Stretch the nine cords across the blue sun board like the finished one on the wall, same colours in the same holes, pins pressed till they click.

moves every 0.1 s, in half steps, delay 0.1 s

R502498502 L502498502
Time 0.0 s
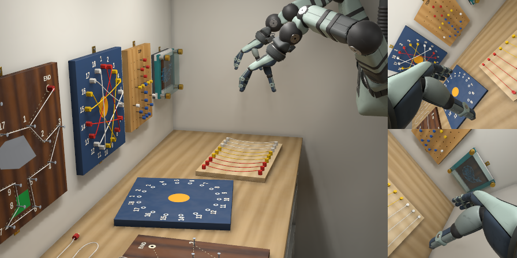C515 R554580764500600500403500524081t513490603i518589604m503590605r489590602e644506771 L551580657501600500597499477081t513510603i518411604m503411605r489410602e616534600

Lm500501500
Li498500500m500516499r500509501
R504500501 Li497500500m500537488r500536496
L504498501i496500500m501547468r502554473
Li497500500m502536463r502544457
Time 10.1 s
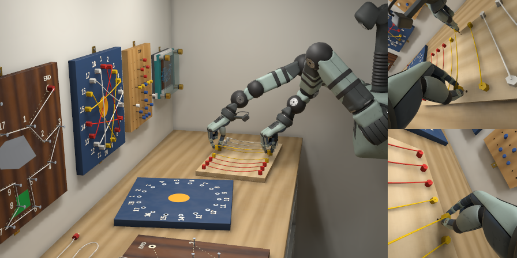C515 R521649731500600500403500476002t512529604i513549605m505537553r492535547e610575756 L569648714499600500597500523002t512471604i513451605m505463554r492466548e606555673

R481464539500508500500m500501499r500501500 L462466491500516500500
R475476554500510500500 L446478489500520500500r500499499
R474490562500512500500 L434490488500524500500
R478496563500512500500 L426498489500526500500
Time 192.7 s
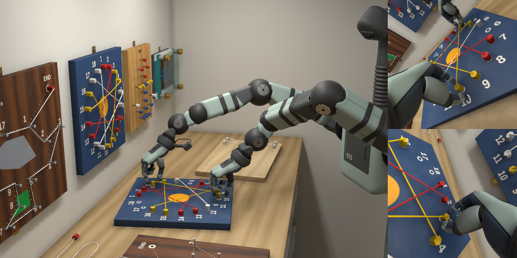C515 R466652643499600498408498460009t513524604i512555606m505537562r492534555e556585675 L519651617494600502599505515012t514479605i513446605m506464562r492466555e589569579

R502492502501500506500t500504500i501493500 L498490498t499493499i500505500
R504496499t500504500i501493500 L500494498498500500500t499495500i500505500
Rt500504500i501493499 L502498498t500496500i501506500
Rt500504500i501494499 Lt500496500i501506500
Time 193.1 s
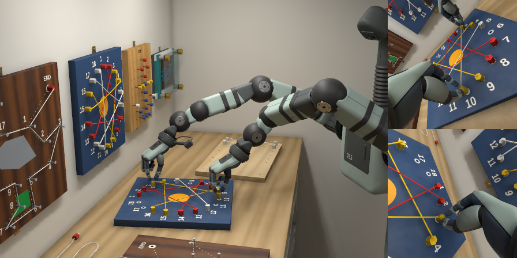C515 R466651644496600498408496460000t513529605i514547606m505537562r492534555e557583676 L518650617495600500599505515000t513471605i513452606m506464562r492466555e590569580

Rt499505500 Lt500495500i501506500
Rt500505500 Lt500495500
Rt500505500 Lt500495500
Rt500504499i500496499m500500499r500500499 Lt500497499i500504499r500500499
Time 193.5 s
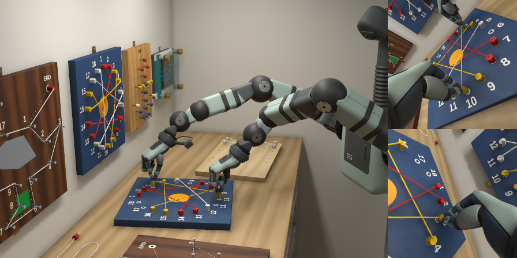C515 R466651644496600498408496460000t513533605i514543606m505537562r492534555e557583676 L518650616495600499599505515000t513467605i514457605m506464562r492466555e590569580

Rm500500498 Lt500497499m500500498r500500498e491512491
Le486520484
Rr500500499 Lt500497499m500500498r500500498e484524482
Ri501496499m500500499 Li501504499e486522486
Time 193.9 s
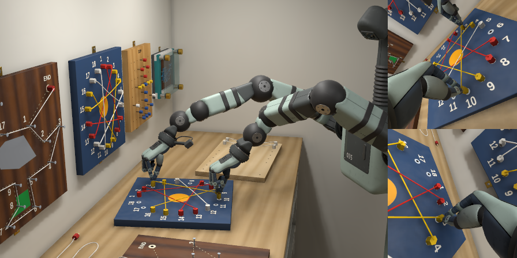C515 R466651644496600498408496460000t512534605i514543605m505537561r492534554e557583675 L518650617495600499599505514000t513467605i514457605m506464560r492466554e588572577

R502500500500500502500t501504499m500500499r500501499 Lm500500499
R504502499m500500499r500501499 L504502499e491514495
R504504499m500500499 L504504499
R502506498t500504499r500500499 L502506498
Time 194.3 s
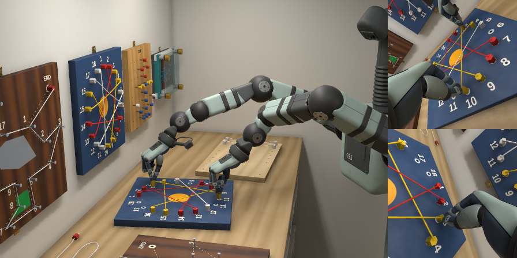C515 R466651644496600498409495460000t513534605i514543605m505537560r492534553e557584676 L518650617495600499599505515000t512467605i515458605m506464559r492466553e586574575

R502508498 L502506498
R502506500i500495498 L504508497i500504499
R502508500
R500510500 L504510497500500498500
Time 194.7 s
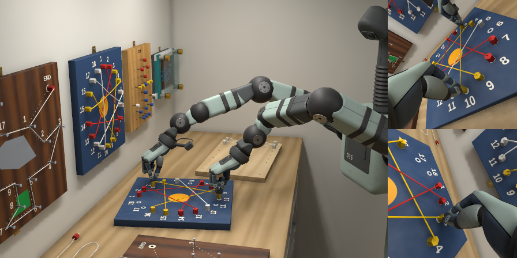C515 R466652644495600498409495460000t512534605i514543605m505537559r492534552e557585675 L518651616495600500599505515000t512466605i514458605m506464559r492466553e586574575

R500514500 L502514498500498498500
R500518500502494500500 L504518497500494498500
R500524500502486500500 L504522499500486498500t501497499
R500528500500478498500 L502526500500476498500
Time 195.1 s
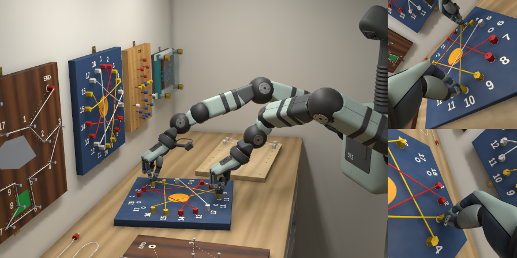C515 R465652644494600498410494457000t512534605i514543605m505537559r492534552e556586676 L519652616495600500598505518000t512466605i514457605m506464559r492466553e585575577

R502528502499468496500 L502522500500468498500
R500522502502462498500 L504522499499464496500
R500522500502462498500 L502524498499462496500
R500522500502468498500 L504524497499468496500
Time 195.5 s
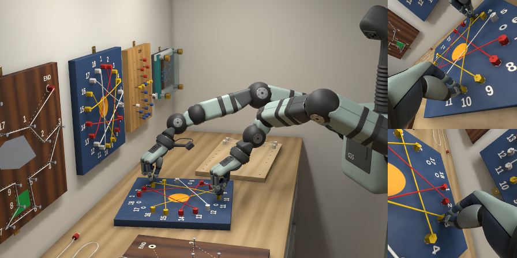C515 R465653644495600497422494438000t513534605i514543605m505537559r492534552e554593677 L518652617494600499592506540000t511466604i514458605m506464559r492466553e585578586

R500522500502476498500 L504524497499476496500
R500522500502484498500 L504524497499484496500
hold
hold
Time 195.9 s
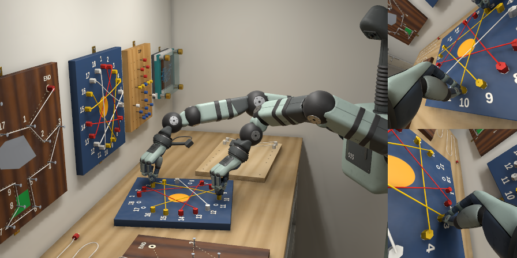C515 R465653644495600497432495427000t513534605i514543605m505537559r492534552e553599677 L518652617494600498584506554000t511467605i514459605m506464559r492466553e585580591

hold
R500516500 L504518497
R502510500 L504512497
R502494500 L506498497
R508478501 L507482493
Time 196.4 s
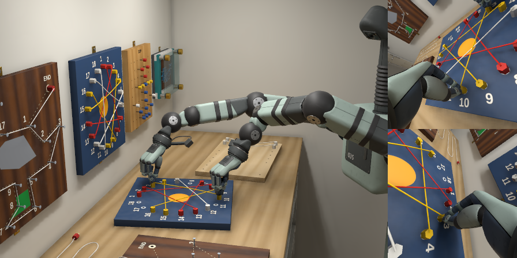C515 R465653643496600497432495427000t513534605i514543605m505537559r492534552e553597677 L518652617495600498584505554000t511467605i514459605m506464559r492466553e585580591

R523464505500504500500t500500499i500499500r500500501 L512470482500502500500t502500499i500498500m500500501
R544456510500508500500t500493500i499509501m500500502r500500502 L516464468500506500500t501507500i499490501m500500502r500500502e512462468
R566468514500514500500t501488499i499515500m500500503r500499503 L515474446500510500500t501512500i499485500m500500503r500500503
R580486512500520500500 L505486429500512498500i499486500
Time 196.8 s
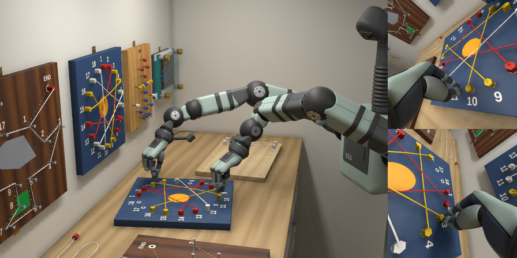C515 R470647645497600497429496429000t512530605i514546606m505537560r492534554e559580683 L520647612496600498586504551000t512470604i514453606m506464561r492466554e588573583

R588500507500524498500t500492500i499510499e547422534 L487496417500514498500
R589504499501524496500 L473500417500514498500t500503500
R587504489501524496500 L463502420500514500500
R586502479502524498500 L456500427502516500500
